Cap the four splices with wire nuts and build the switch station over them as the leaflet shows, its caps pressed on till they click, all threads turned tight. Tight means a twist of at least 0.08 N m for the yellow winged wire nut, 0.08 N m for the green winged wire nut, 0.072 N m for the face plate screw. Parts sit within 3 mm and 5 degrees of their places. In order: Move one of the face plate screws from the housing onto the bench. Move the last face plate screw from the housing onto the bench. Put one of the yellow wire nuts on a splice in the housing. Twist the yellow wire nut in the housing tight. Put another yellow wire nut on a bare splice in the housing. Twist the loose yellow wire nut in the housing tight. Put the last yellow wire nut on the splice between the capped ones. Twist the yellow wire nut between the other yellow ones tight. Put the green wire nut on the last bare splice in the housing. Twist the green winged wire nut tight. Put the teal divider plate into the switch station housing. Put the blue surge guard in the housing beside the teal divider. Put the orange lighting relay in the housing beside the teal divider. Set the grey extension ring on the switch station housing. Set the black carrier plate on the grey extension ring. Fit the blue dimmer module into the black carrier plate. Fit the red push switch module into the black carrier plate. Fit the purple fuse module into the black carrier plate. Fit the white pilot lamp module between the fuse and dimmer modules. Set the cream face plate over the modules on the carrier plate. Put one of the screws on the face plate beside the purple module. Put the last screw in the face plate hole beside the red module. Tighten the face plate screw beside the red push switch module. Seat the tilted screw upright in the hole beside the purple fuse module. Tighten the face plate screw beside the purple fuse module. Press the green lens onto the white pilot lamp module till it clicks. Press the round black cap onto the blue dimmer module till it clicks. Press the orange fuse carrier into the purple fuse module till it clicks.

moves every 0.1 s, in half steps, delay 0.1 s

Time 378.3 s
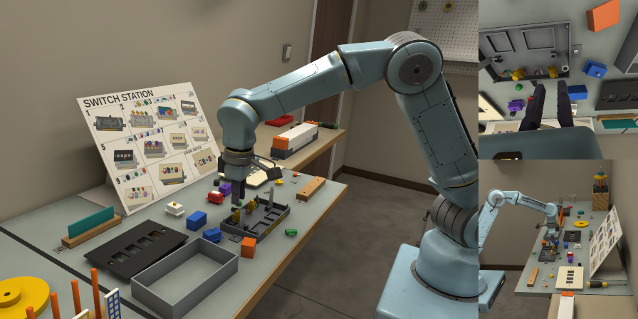C520 R503594429500600500459499409021e579512420

R512496519504486500500
R524490543510472501510
R534492562520454500500
R539500570526438497500
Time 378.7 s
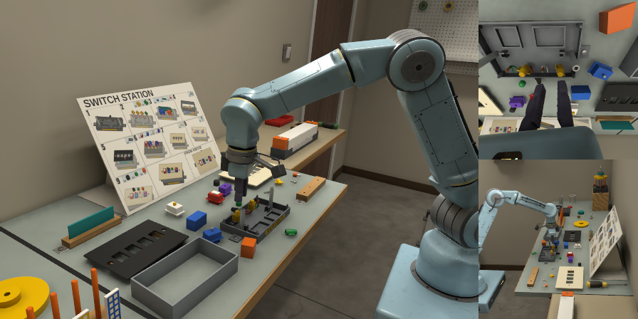C520 R507593435499600505473504404025e583510422

R543504575531430491500
R543504575531432489500
R541506572532432485500
R541508572532432481500
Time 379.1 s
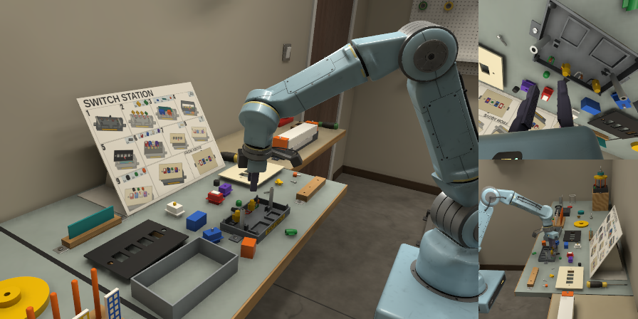C520 R516594451497596526524526407031e589506425

R541508570532434477500
R541508572533436475500
R541508572533438471500
R541510572533440467500
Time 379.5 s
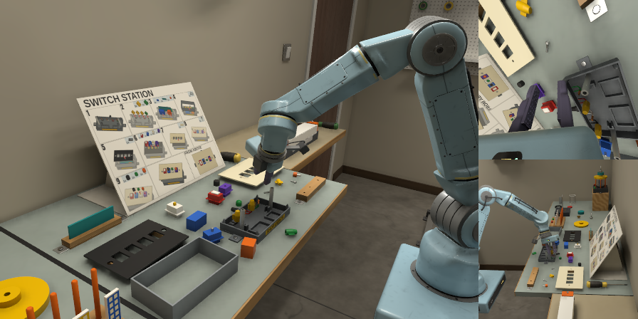C520 R524595467495588547569537438031e593504427

R541512572534442463500e503504494
R541514572534444461500
R543516573534446457500
R543518573532452457500
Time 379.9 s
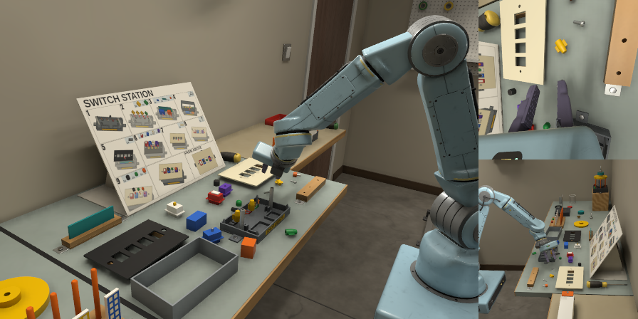C520 R533598483493575566596523484031e592505426

R534524560525464466500
R526524545516476477500
R514514521507490489500
R503504506
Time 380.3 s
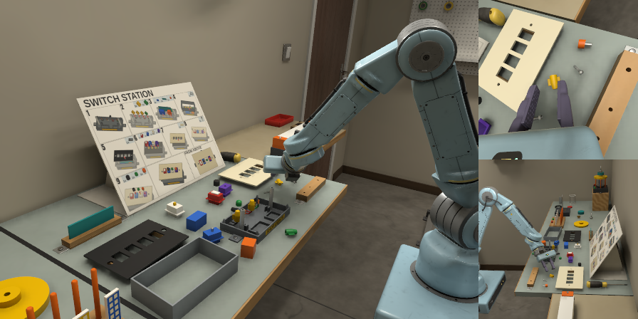C520 R540603495492565575600501510031e588507426

hold
hold
hold
R499514506502500500500
R497526512502498500500
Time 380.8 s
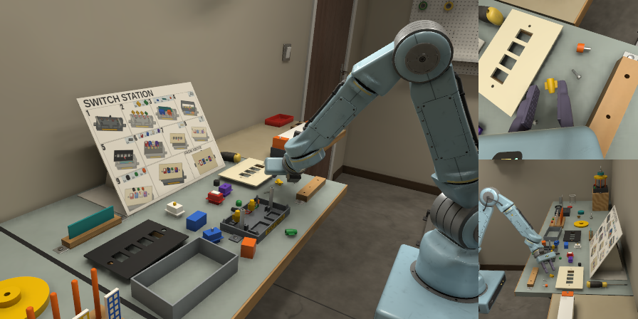C520 R540603495492565576600501510031e586508426

R497530514502498500500
R499526512
R495516506
R494506501500498500469
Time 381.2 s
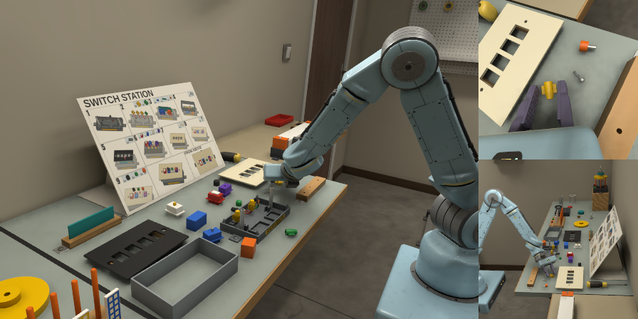C520 R540609498492564576599500510031e581511426

hold
hold
hold
R498500500
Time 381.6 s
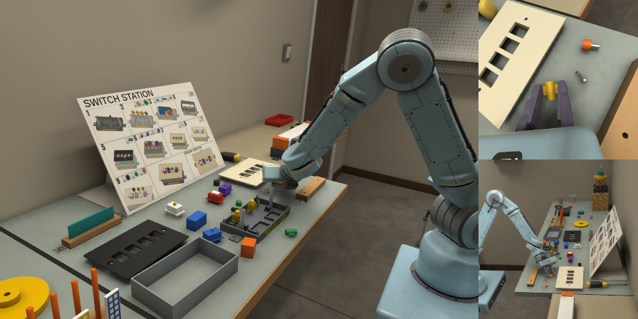C520 R539609498491564576599500511023e581511426

hold
R500498500
R500490500
R500480500
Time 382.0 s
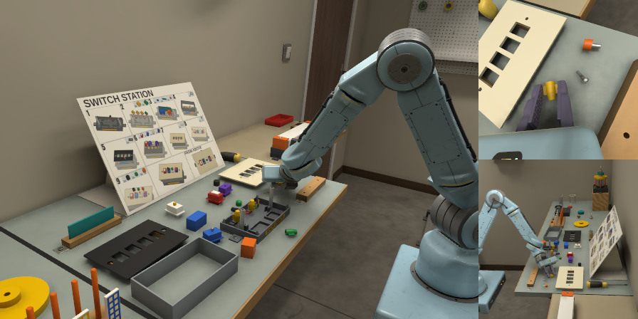C520 R539609498491564576599500511023e581511426

R495464491496502502500
R488454477487502505500
R478458458471504511500e567464533
R470466439456506518500e573464549
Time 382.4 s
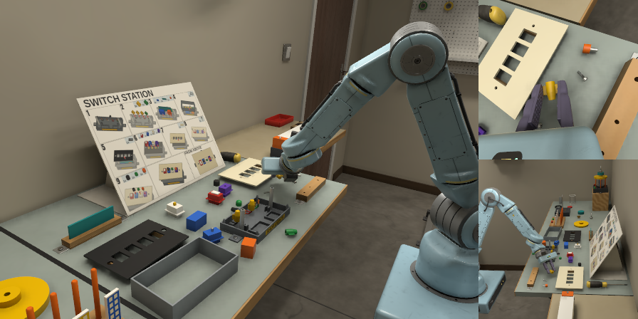C520 R537601494490569572599504510023e592505430

R466472432448506519500e562474548
R466480432448506517500
R468488437448508515500
R468494435446510515500
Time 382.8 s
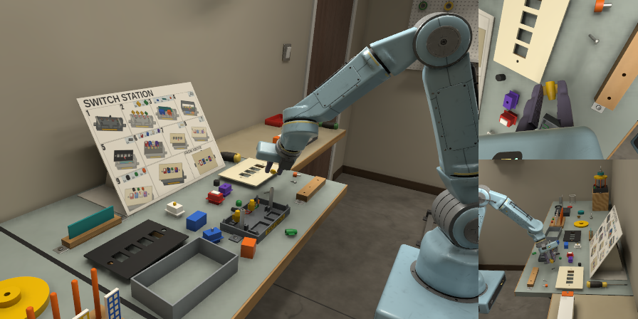C520 R530596480483589543598519501023e602501437

R466496432443510512500
R463498426437512510500
R460500416429514507500
R457502407423516504500
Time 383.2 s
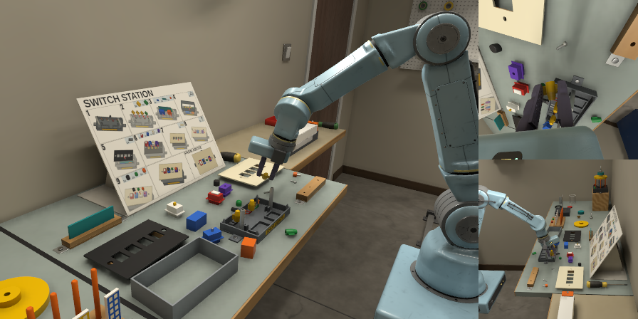C520 R523594464477597504596523483023e601502445

R455508403420516500500
R455514403420514498500
R462524420436510496500
R473532443458506496500
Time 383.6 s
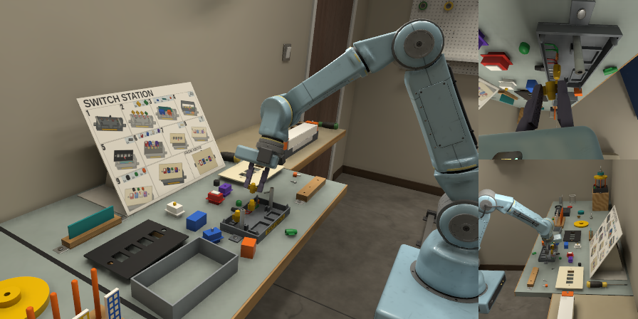C520 R514596444475585453593508464023e592508456

R485526468478504496500
hold
hold
hold
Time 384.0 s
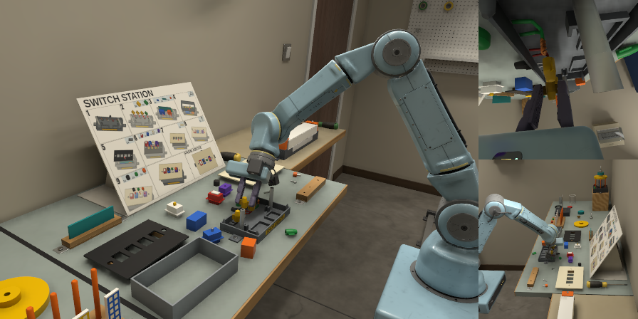C520 R511600438476578443592500462023e589511459

R500502500500500500500
hold
hold
R502506498498500502500
R503510494496500502500
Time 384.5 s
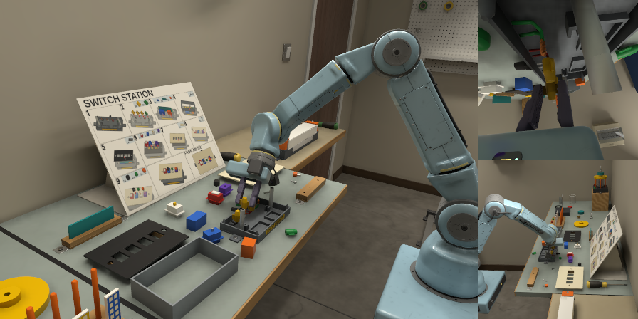C520 R511600438475578442592501462023e589511459

R502512496496500502500
R502510498
R500506500
hold
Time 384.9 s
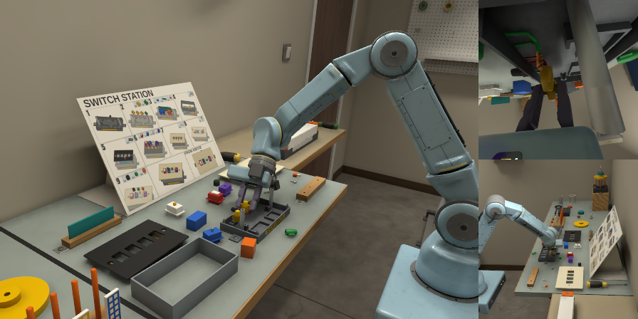C520 R512603438475576441592501462023e588512460

hold
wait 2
R500506500
R500510500500500500510
R500508500500500500506
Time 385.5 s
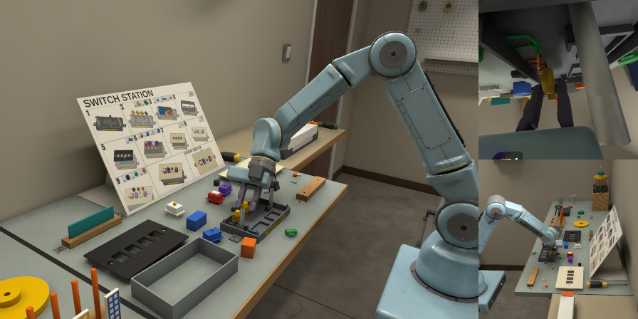C520 R512604438475576441592501462024e587513461

hold
hold
R500500502
R502490502
R504480504502498500489
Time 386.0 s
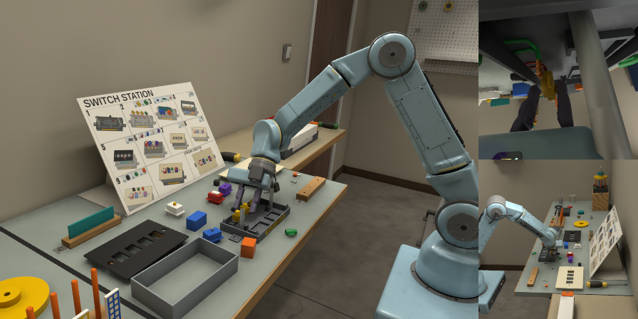C520 R512603438475576441592501462029e588512461

R502480504514486505500
R500488504527472511500
R500488502541456514500
R498488504549442517500
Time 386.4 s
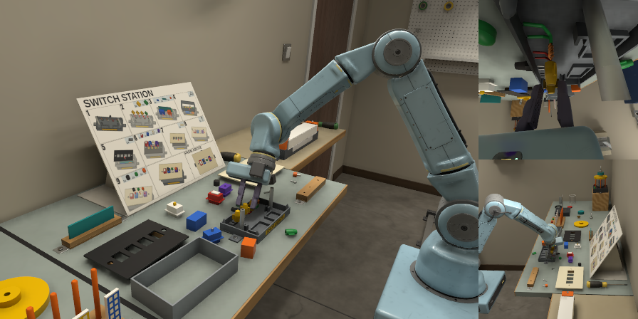C520 R512601439480585452598512482019e589510456

R497492506551434513500
R495498508551432509500
R497498506548430503500
R497498506547430497500e482502460
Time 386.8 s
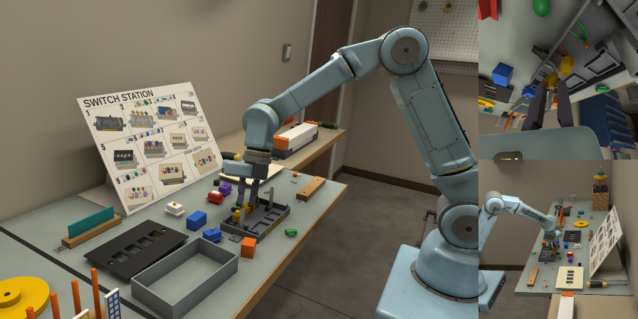C520 R511600440491597479591516538018e587509449

R495502506539442494500
R498502502529456493500
R498502502515476495500
R500500500504492498500
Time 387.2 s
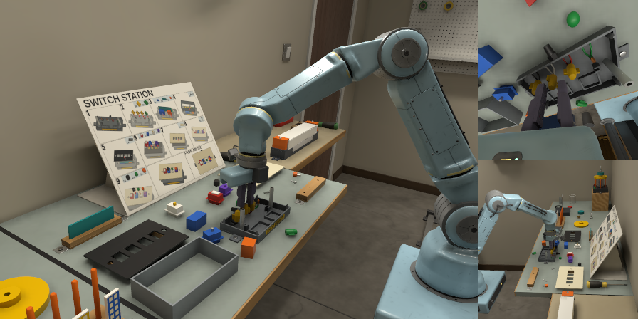C520 R511600440499600499574501567018e584510443

hold
hold
hold
R498510502500488500500
R498518502500478498500
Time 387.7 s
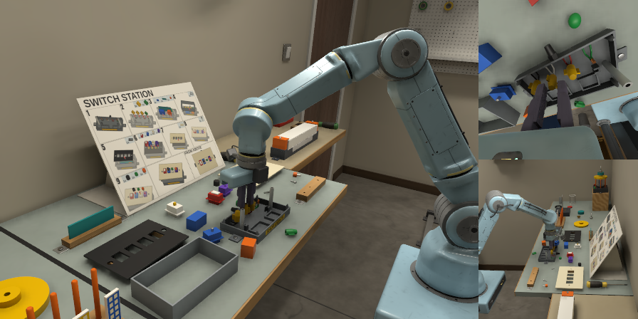C520 R511600440499600499573501569018e583511444

R498518500500484498500
R498512498500494500494
hold
R498502498500506500500
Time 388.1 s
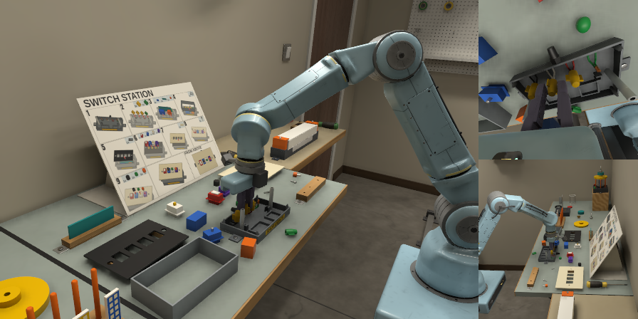C520 R510603440500600500565500576015e582512445

R500502498500538500500
R502504496500572500497
R503504494500594500500
R503504494500606500500
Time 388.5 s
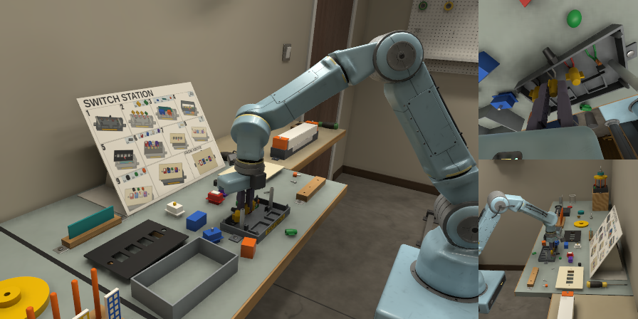C520 R510603440500600500588500547013e582511441

R501502494500610500500
R499502494500614500500
R499502494500612500500e496502463
R496502496500612500500
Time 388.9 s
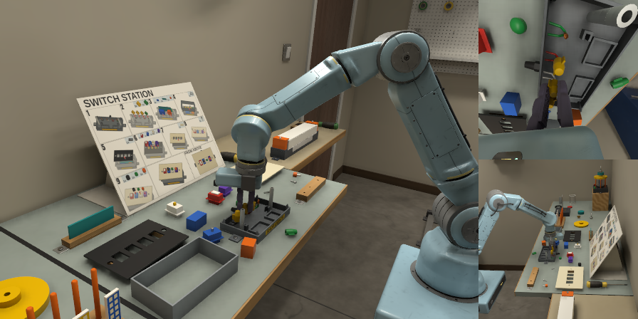C520 R511604438500600499594500467013e581511435

R494502495500614500500
R494502497500612500500
R492502499500612500500
R492502499500614498500
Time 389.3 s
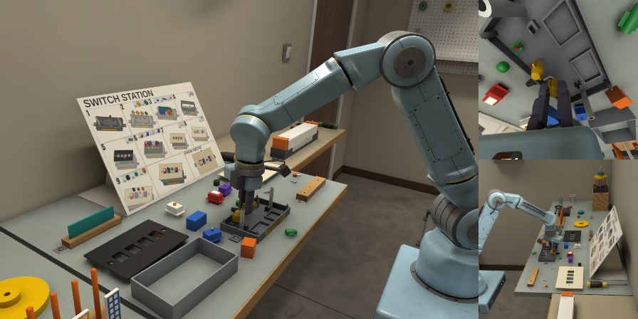C520 R510604437499600499539500408013e580512428

R492502501500614498500e488510463
R492502503500612500500e488510461
R491502505500614500500
R493502507500612500500
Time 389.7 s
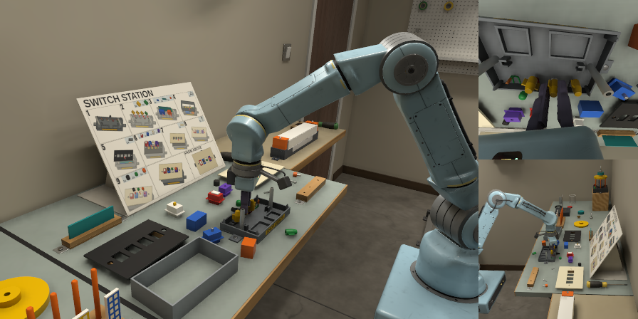C520 R508604437500600499456499410013e578514420

R493502507500612500500
R495502510500612500500
R497502510500612498500
R499502510500614498500e486520456
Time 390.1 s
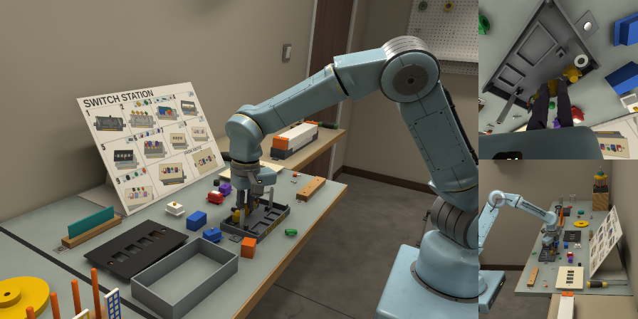C520 R507604438500600499404500474013e576516413

R499502510502612500500
R501502510502612500500
R503502508500612500500
R505502509500614500500
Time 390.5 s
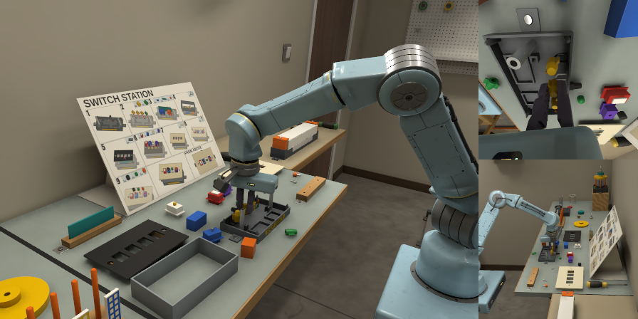C520 R507604439500600499416500554013e574521404

R505502507500614500500
R506502505500612500500
R506502505500606500500
R506500503500594500500e484538456
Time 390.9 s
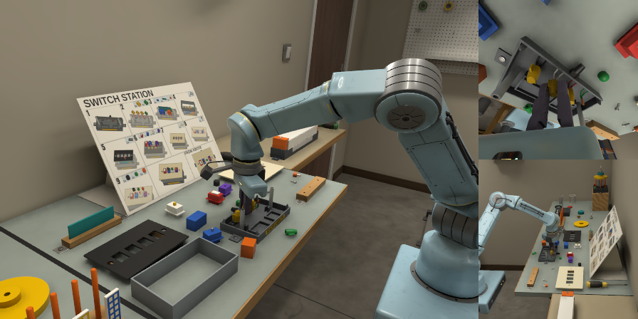C520 R509604440500600499484501599013e571527395

R504500502500556500500
R502500502500520500500
hold
hold
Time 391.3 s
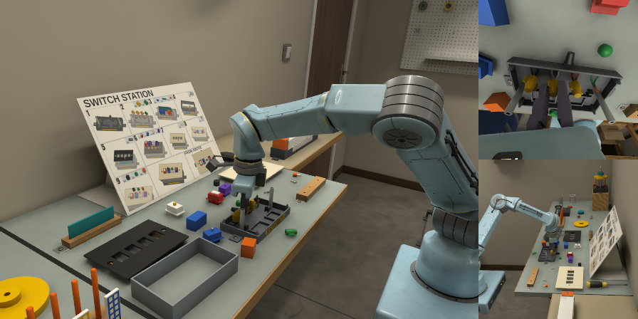C520 R509604440500600499519501598013e570530391

R502498504502500500505
R502494504502494500500
R498484504500460500500
R494476501500424500500
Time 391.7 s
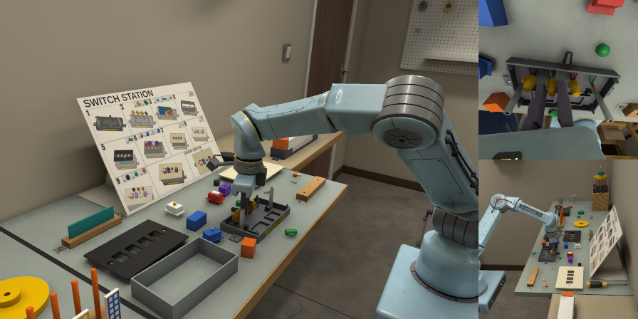C520 R509603441500600500514500599018e571528393

R492482501500400500500
R492494497500390500500
R492500497500388500500
R494500495500386500500
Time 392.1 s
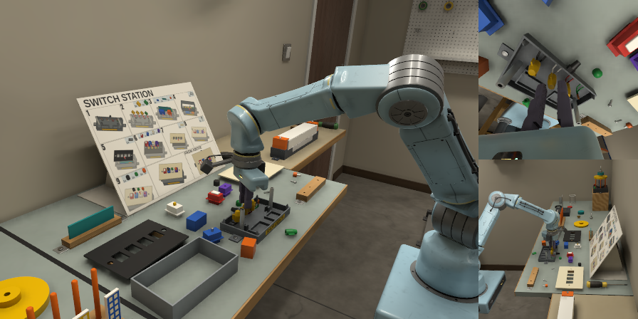C520 R508600441500600499442500582018e574520403

R495500493500386500500
R495500491500384500500
R499500490500386500500e509484531
R501500490500386500500e509486529
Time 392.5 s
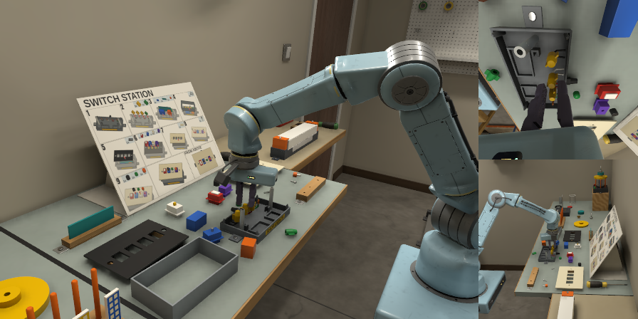C520 R507600439500600499400500509018e576516412

R503500490500386500500e511486531
R503500494500386502500
R505500492500386502500
R507500495500386500500
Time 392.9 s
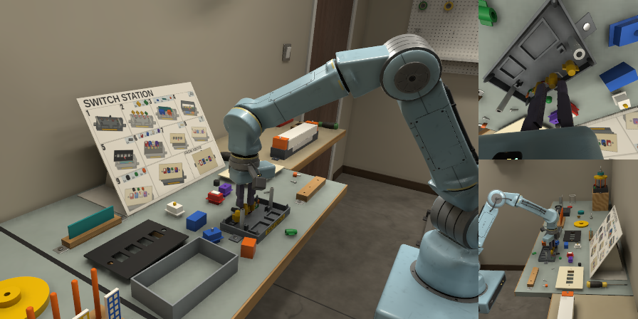C520 R507600437500600499429499430018e579513420

R509500495502386500500
R510500499500386500500
R510500499500384500500
R508500503500386500500
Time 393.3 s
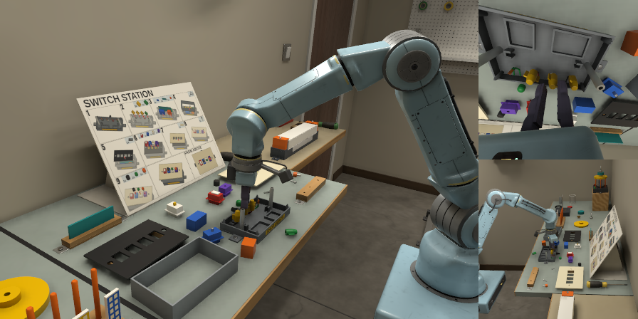C520 R509600437500600499506499400018e581511427

R508500503500388500500
R508500505500388500500e508496523
R507500507500390500500
R505500507500392500500
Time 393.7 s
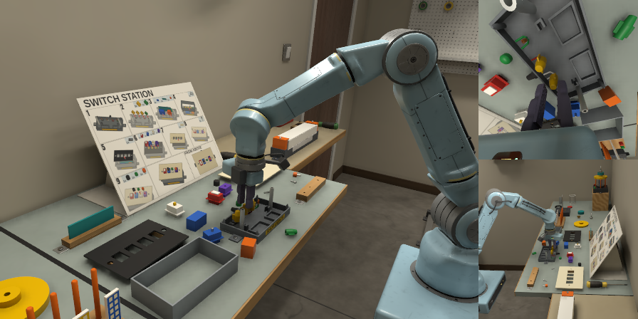C520 R511600437500600500579500438018e583510433

R503500510500390500500
R501500508500392500500
R499500508498392500500
R497502508498392500500
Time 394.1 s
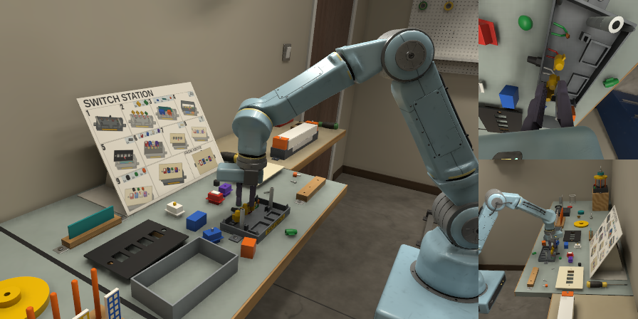C520 R511600439500600500599500516018e583510439

R495500508500390500500
R493500507500390500500
R493500505500408500500e496504518
R496502504500440500500
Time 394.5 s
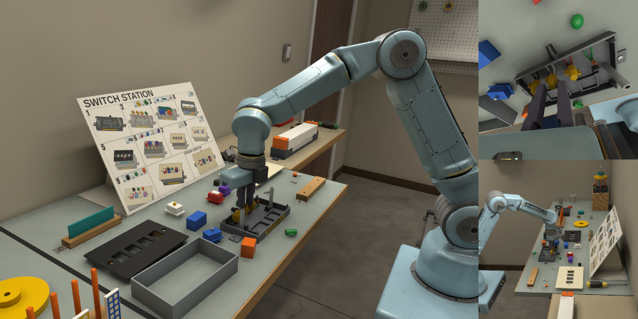C520 R510600441500600500556500583018e583511445

R498504500500460500500e498506520
R498506502500466500500e498512540
R498506502500468500500e496518562
R498504500500470500500e495524574
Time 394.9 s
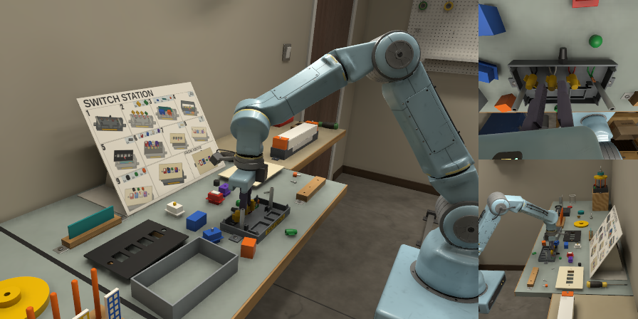C520 R510601441500600500527500596018e582513453

R498512502498480500500e492524560
R500518500498494500494e491518531
R500516496500500500500e493510511
R498508496502504500500
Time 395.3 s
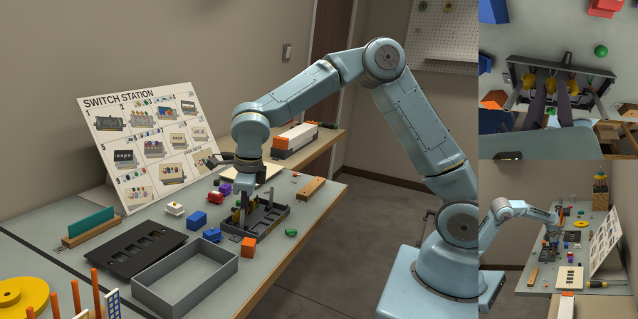C520 R509603441500600499516501599015e581517461

R502504500500536500496
R504504498500572500500
R504504498500596500500
R504504498500606500500
